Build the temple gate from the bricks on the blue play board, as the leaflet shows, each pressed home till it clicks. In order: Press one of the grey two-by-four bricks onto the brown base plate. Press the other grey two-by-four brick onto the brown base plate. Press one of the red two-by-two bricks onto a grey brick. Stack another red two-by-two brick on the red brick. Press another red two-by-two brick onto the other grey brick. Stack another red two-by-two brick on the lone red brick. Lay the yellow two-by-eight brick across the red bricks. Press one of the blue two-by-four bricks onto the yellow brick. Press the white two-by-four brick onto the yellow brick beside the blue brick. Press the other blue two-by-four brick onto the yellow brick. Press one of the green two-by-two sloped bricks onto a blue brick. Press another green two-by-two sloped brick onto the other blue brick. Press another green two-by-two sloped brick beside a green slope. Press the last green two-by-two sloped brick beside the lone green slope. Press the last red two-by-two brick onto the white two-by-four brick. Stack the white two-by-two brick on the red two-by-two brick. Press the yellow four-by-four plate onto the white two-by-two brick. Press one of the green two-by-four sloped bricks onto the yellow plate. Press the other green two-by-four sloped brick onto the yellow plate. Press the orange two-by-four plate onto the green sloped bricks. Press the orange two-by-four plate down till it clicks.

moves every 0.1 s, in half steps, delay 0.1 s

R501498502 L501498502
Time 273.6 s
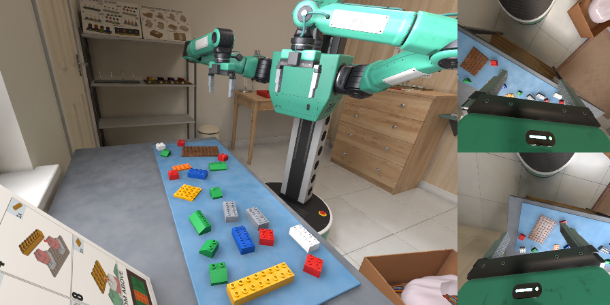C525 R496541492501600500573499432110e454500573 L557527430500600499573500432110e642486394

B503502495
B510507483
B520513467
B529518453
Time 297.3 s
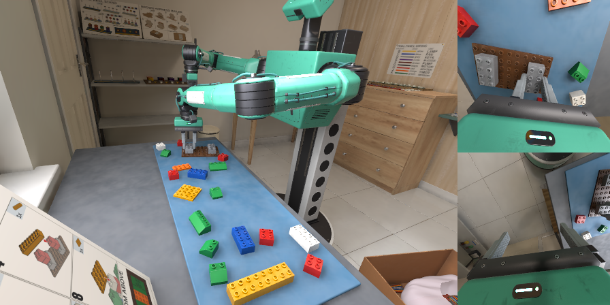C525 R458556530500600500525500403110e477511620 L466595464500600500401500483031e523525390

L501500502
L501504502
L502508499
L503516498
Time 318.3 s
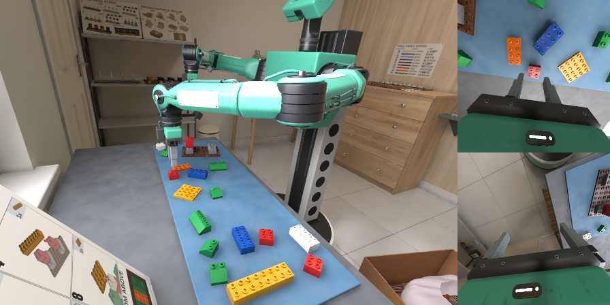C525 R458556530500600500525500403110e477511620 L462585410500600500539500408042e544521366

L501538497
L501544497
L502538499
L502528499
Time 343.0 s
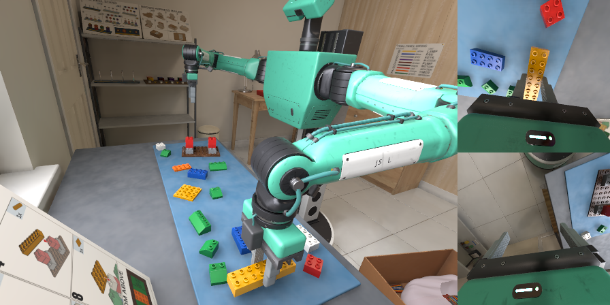C525 R458556530500600500525500403110e477511620 L524589316500600500542500409031e614521343

L489414541
L482434563500502500500
L475454582502504499500
L469474598502506499500
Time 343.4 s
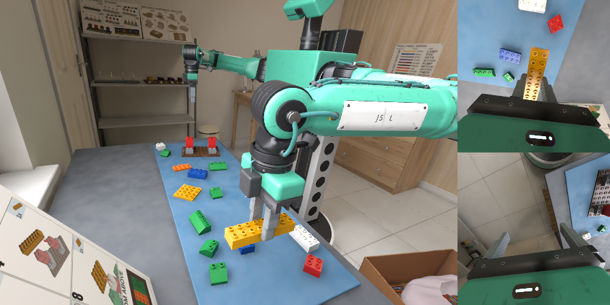C525 R458556530500600500525500403110e477510620 L522571325500600500541500409031e614517343

L465492610500506500500e468494499
L465500617500506500500e461496499
L465502617500506500500e452496501
L464504615501506502500e448500501
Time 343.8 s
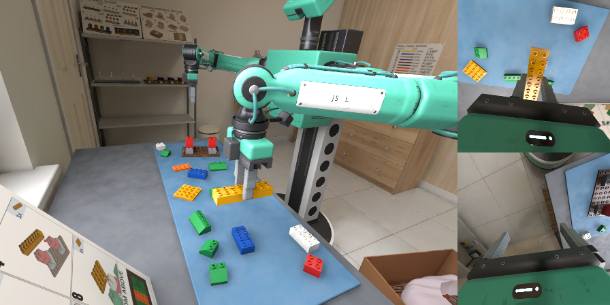C525 R458556530500600500525500403110e477511620 L514568348500600499537500407031e608516343

L465504617503506501500e436500504
L465504617502506499500e428500507
L464502615500506500500e423498510
L464504615501506502500e421496514
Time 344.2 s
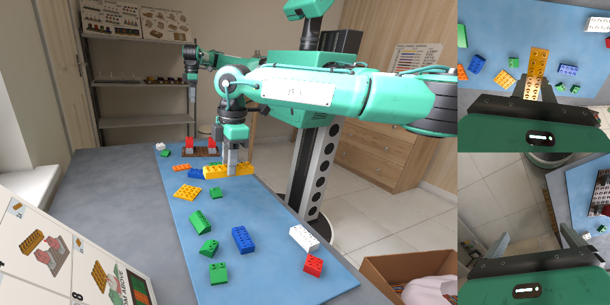C525 R458556530500600500525500403110e477511620 L506569374500600500533500405031e595515344

L465504617501506502500
L467504616501506502500
L464504615500506500500
L464504615500506500500e405500537
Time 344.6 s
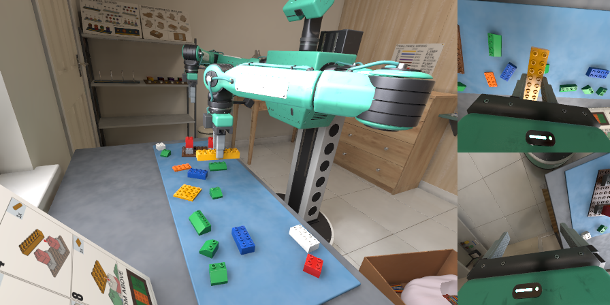C525 R458556530500600500525500403110e477511620 L498570400499600500528500404031e576515348

L466504614501506502500e404498547
Re499502498 L466504614501506502500e403498553
L466502614500506500500
L464502615501506502500
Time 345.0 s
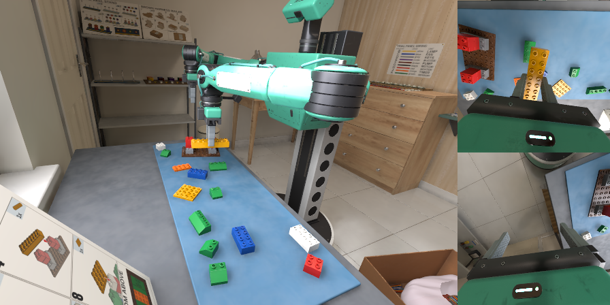C525 R458556530500600500525500403110e477512620 L490572426500600500524500403031e555515358

L466508614501506502500
L467504609501506502500e420502575
L471502601501506502500e428500576
L477504580501504502500e447504562
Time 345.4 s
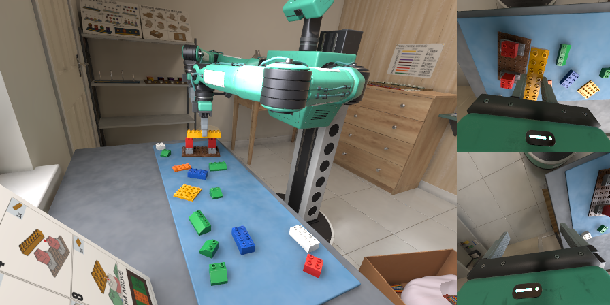C525 R458556530500600500525500403110e477511620 L482573452500600500520500402031e535515374

L484508556501504502500
L491514530
L498520511
L502514503
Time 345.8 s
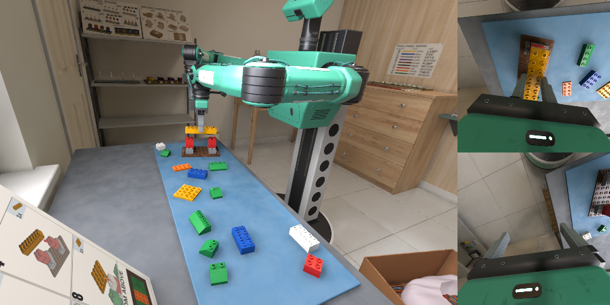C525 R458556530500600500525500403110e477511619 L478575466499600500517500401031e526517385

L503504501
hold
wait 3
L503498498
L505498497
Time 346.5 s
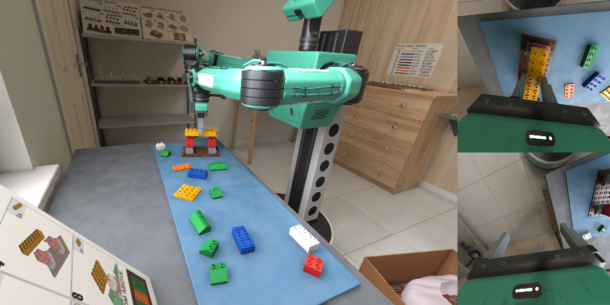C525 R458556530500600500525500403110e477511620 L478577466499600500517500401031e526518385

hold
hold
L502498499
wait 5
L502508499499500498500
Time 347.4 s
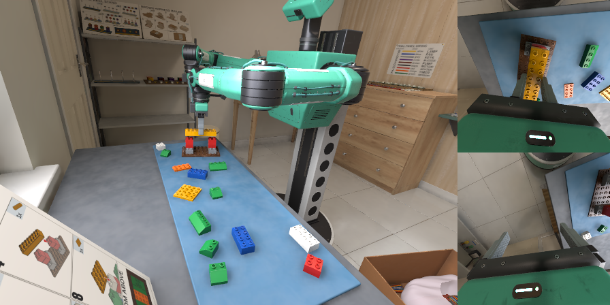C525 R458556530500600500525500403110e477511620 L478577466499600500517500401031e526518385

L504518499
L504516499
L502508499500500500500
L502502499
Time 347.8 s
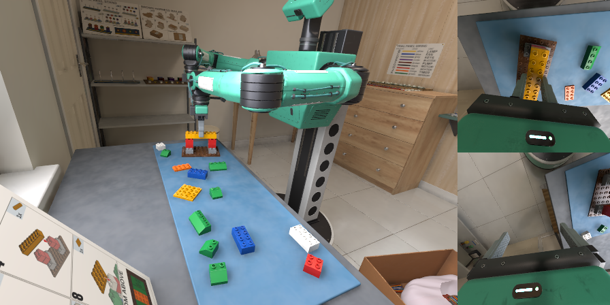C525 R458556530500600500525500403110e477511620 L478580466500600500517500401031e526520385

hold
L499500498
hold
L502500496
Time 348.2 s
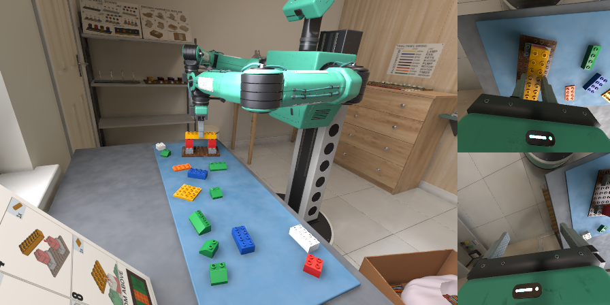C525 R458556530500600500525500403110e477511619 L478580466500600500517500401031e526520385

L504500495
L506500498
L507500500
L505500504
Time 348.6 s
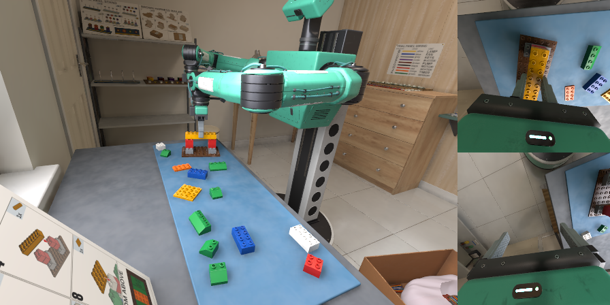C525 R458556530500600500525500403110e477511620 L478580465500600500517500401031e526520385

L501500504
L499500503
L499500498
L501504497
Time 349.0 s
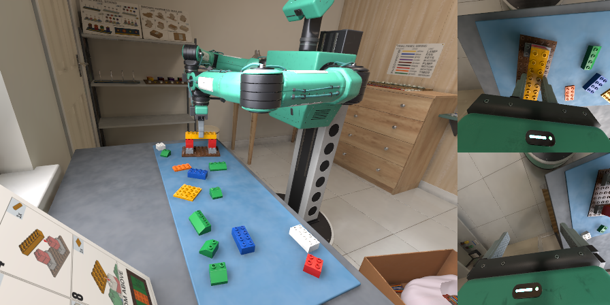C525 R458556530500600500525500403110e477511619 L478580466500600499517499401031e526520386

L503508498
L505516497
L505524497
L505526497
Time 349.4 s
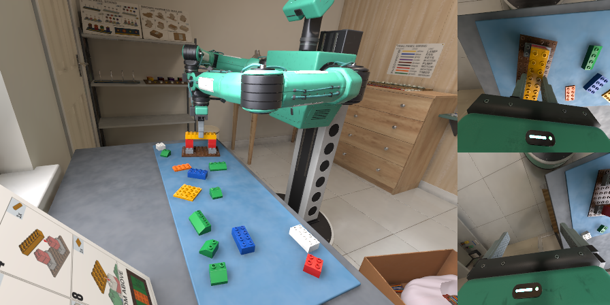C525 R458556530500600500525500403110e477511619 L478581466499600500517500401031e526520385

hold
hold
L503510498
L502500499500500500500
L502498499
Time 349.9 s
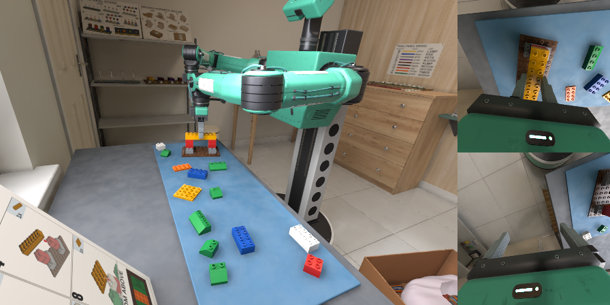C525 R458556530500600500525500403110e477511619 L478581466499600500517500401031e526521385

L502498499500500500511
hold
hold
hold
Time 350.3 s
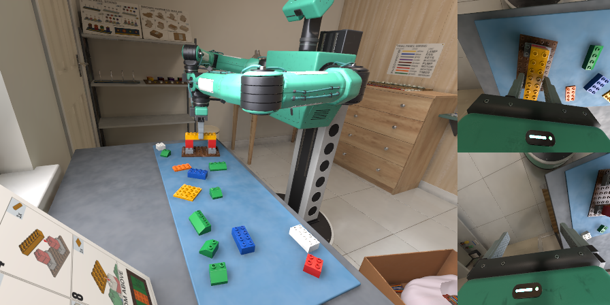C525 R458556530500600500525500403110e477511619 L478581466499600500517500401042e526521385

L504496499
L503482501e498484501
L502466499
L497454492
L493452483500504500500
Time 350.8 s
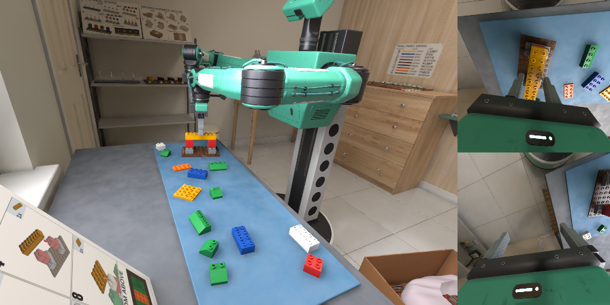C525 R458556530500600500525500403110e477511619 L478576465499600500517500401042e526518385

L486466468500506500500
L478488452500508500503
L470510433500512500500
L468524416500516500500
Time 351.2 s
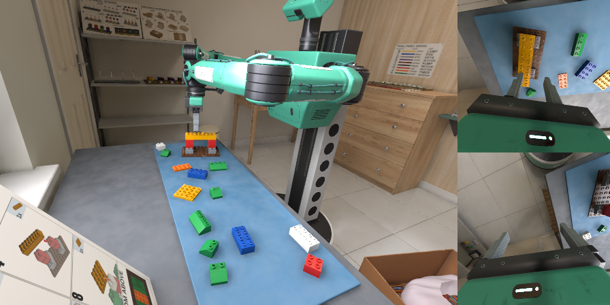C525 R458556530500600500525500403110e477511619 L473571457499600500511500401045e528515382

L478530402500518500500
L495532395500518500500e544514451
L520534396500520500500e558510442
L537532401500520500500
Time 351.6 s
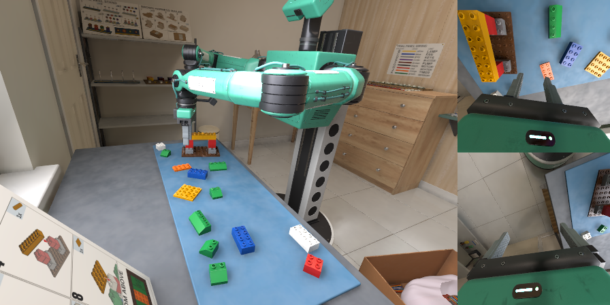C525 R458556530500600500525500403110e477511620 L470578435500600500497500400045e537518373

L548526413500516500500
L551522428500514500500
L542516448500510500500
L529510468500506500500
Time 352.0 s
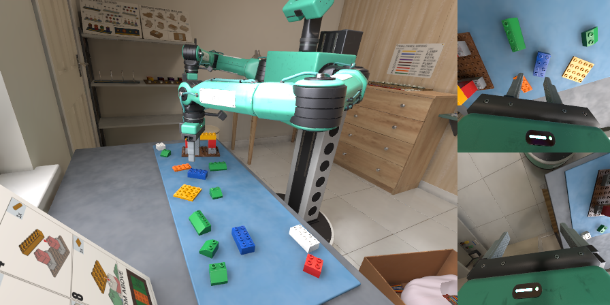C525 R458556530500600500525500403110e477511620 L479584417500600500485500401045e551521360

L516504484
hold
hold
hold
hold
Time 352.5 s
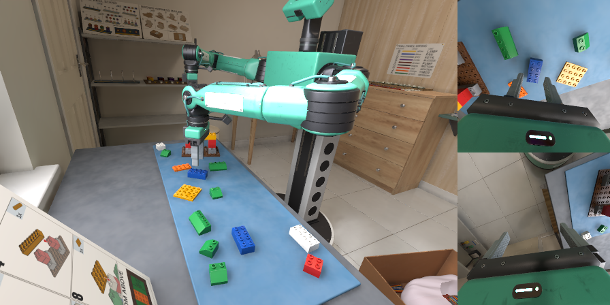C525 R458556530500600500525500403110e477511620 L482585414500600500483500401045e556522357

hold
L500498500
hold
hold
L503500501
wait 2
L502510499
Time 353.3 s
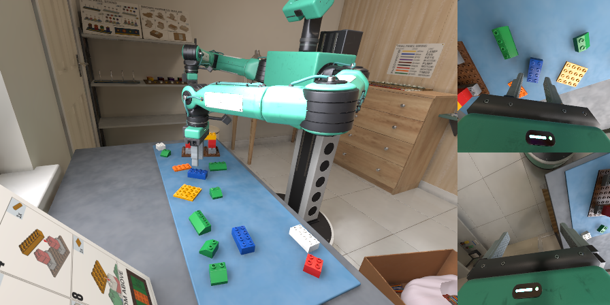C525 R458556530500600500525500403110e477511620 L482586414500600500483500401045e556522357

L502524499e497504502
L502536499500502500500e497510502
L502542499
L503538501
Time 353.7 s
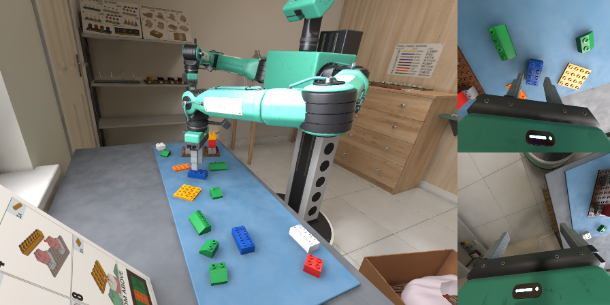C525 R458556530500600500525500403110e477511620 L481591414500600500482500402045e556524358

L503528501
L503514501
L502504499500500500474
hold
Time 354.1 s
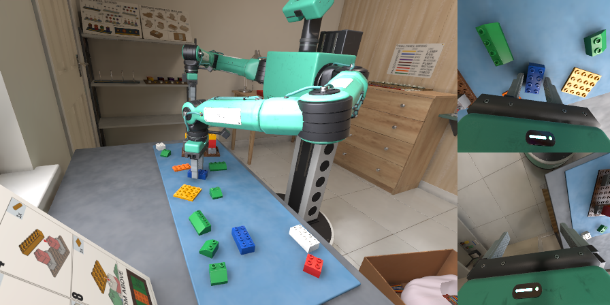C525 R458556530500600500525500403110e477511620 L482597414500600500482500402045e555527358

hold
hold
L503494501
L503478501
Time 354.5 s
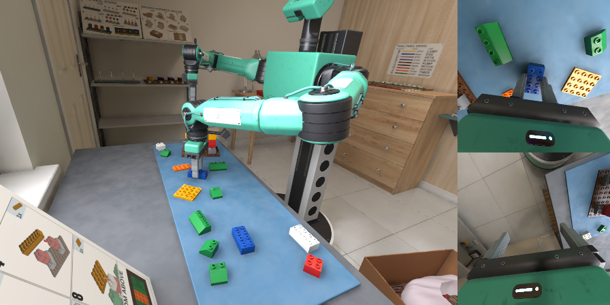C525 R458556530500600500525500403110e477511620 L481597414500600500482500402031e555527358

L501460502
L498448508500506500500
L494442521500514500500
L488450544500532500500
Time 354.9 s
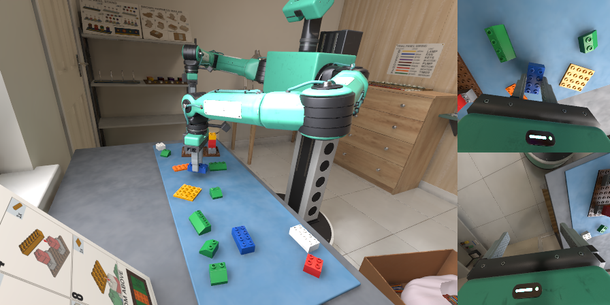C525 R458556530500600500525500403110e477511620 L481590415500600500480500402031e555524358

L481458568500548500500e450476533
L473458590500562500500e433474547
L468454603501572502500
L466452607501576502500
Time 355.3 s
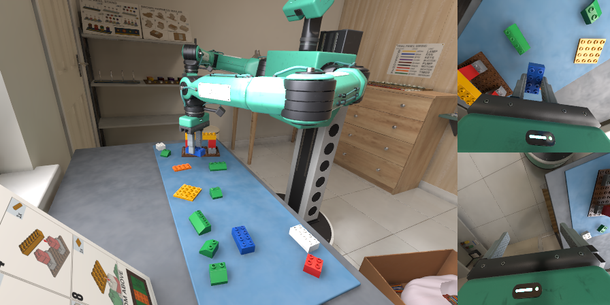C525 R458556530500600500525500403110e477511620 L477580429500600500448500415031e545518365

L469452605501574502500
L471456596501570502500e438480570
L474462587501564502500e448478566
L479480567501548502500
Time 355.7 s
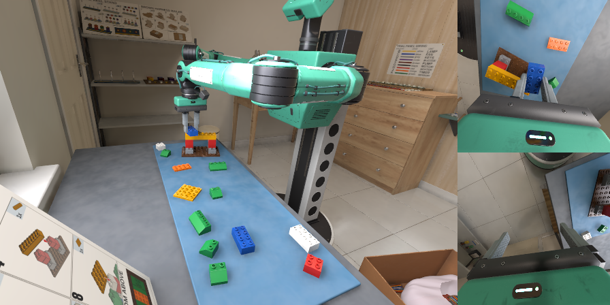C525 R458556530500600500525500403110e477511620 L470570452500600500410500457031e530514380

L488500544501532502500
L496520522501516502500
L498530508500506500500
L501520502500502500500
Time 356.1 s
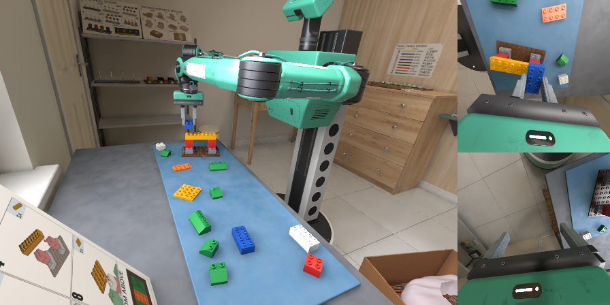C525 R458556530500600500525500403110e477511619 L466569464500600501402500482031e524514389

L503506501
hold
hold
hold
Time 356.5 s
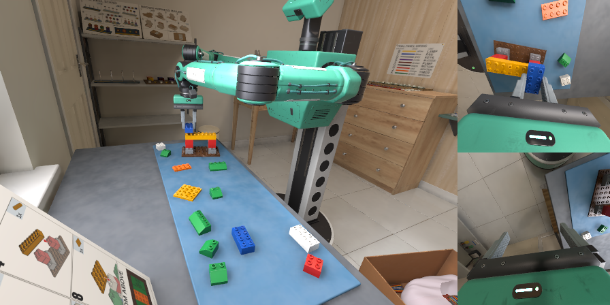C525 R458556530500600500525500403110e477511620 L466572464500600501401500483031e523516389

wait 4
L503510501498500501500
L503520501
L504516499
L503508498
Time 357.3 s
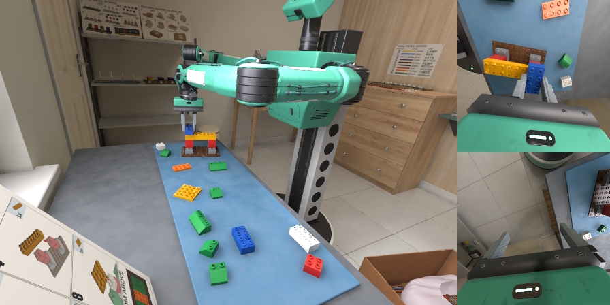C525 R458556530500600500525500403110e477511620 L466575464499600500401499483031e523517389

hold
hold
L501500502499502498500
hold
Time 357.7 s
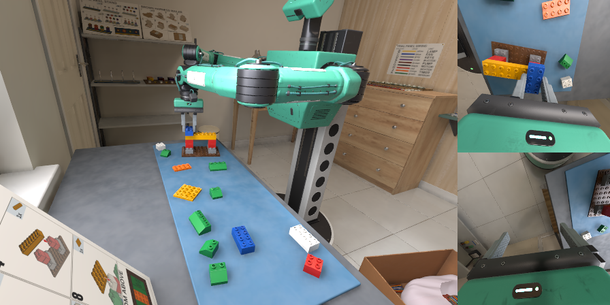C525 R458556530500600500525500403110e477511620 L466576464499600500401499483031e523518389

hold
L499498498501500502500
L502498496
L505498497
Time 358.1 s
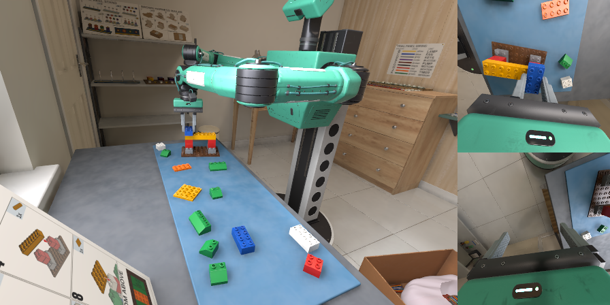C525 R458556530500600500525500403110e477511619 L466576464500600499401500484031e523517390

L507500500
L508500502
L504500502
L501500502
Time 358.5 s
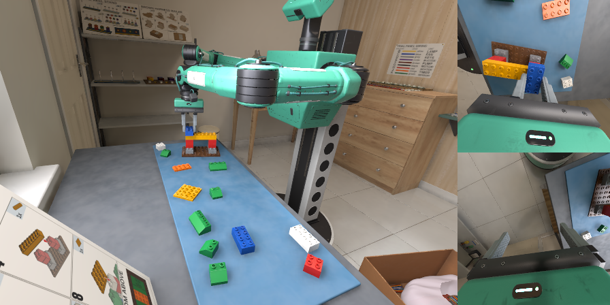C525 R458556530500600500525500403110e477511620 L466576464499600500401499484031e523518389

L500502500
L502506499
L502514499
L502522499
L502520499
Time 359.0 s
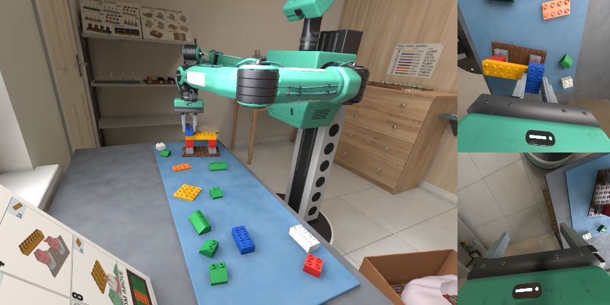C525 R458556530500600500525500403110e477511619 L466576464499600499401499484031e523518389

hold
hold
L502508499
L502500499
L503498501
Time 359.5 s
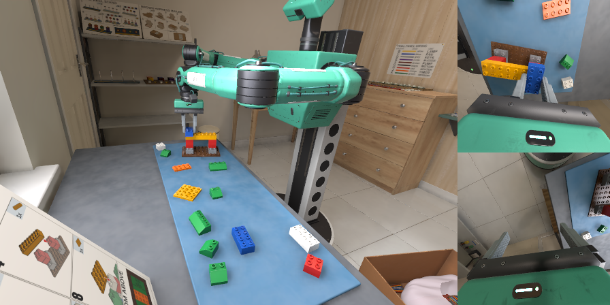C525 R458556530500600500525500403110e477511619 L466577464499600499401499484031e523518390

L503498501500500500511
hold
hold
L502498499
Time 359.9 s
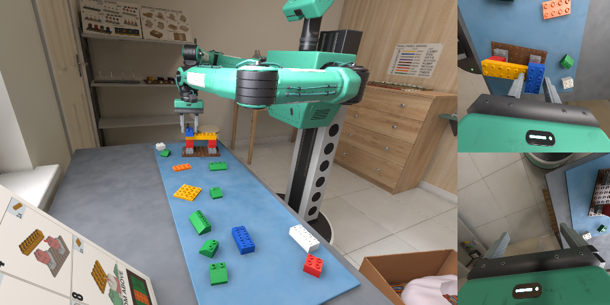C525 R458556530500600500525500403110e477511620 L466577464500600499401500484042e523518390

L502496499
Re499498498 L502480499e498486501
L503464498e502474499
L511460491e504478495
L517466479500498500500
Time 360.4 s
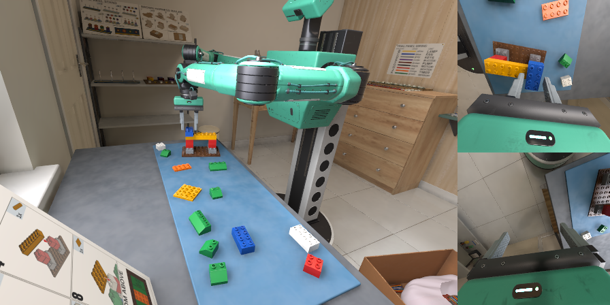C525 R458556530500600500525500403110e477511620 L466573464500600499401500484042e523515389

L529482461500496500500
L544498444500496500503
L560508424500494500500
L570512410500494500500e574508417
